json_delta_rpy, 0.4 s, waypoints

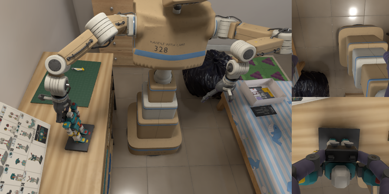R 419 -532 1015, -4 -15 -99, -99 15 2, 40, tips 0 -27 145, 0 30 146. L 346 221 1026, 0 0 -100, 0 -100 0, 126, tips 0 75 146, 0 -74 147. Base. Camera 906 -231 1784, -61 9 -79, 6 100 7

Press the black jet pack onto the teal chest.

{"right": {"position": {"x": -0.3, "y": -1.1, "z": -7.3}, "grip": 0.20, "thumb": {"thumb_x": 0.0, "thumb_y": 43.2, "thumb_z": -24.6}, "index": {"index_x": 0.0, "index_y": -61.1, "index_z": -43.5}}, "left": {"position": {"x": 0.1, "y": -0.1, "z": 0.0}, "rotation": {"roll": -0.1, "pitch": 0.0, "yaw": 0.0}}, "base": {"forward": -0.5, "left": 0.0, "turn_left": 0.0}}
